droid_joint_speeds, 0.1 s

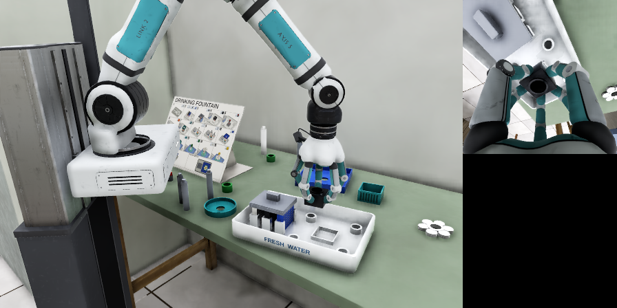R joints 5 25 116 2 40 26, 526 -34 118, -2 2 -100, 85 -53 -3, 43, tips 0 -32 147, 28 -9 146, 14 24 145, -15 25 145, -29 -9 146. Torso joints 689. Base. Camera 310 -798 506, 1 94 -34, 100 -2 -4

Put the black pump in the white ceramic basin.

[0.14, 0.48, -0.19, 0.01, -0.29, -0.15, 0.82, 0.000, 0.000, 0.000, 0.000, 0.000, 0.000, 0.013, 0.000, -0.008, -0.012, -0.010, -0.009, 0.000, -0.001, -0.010, 0.000, 0.000, 0.000, 0.00]
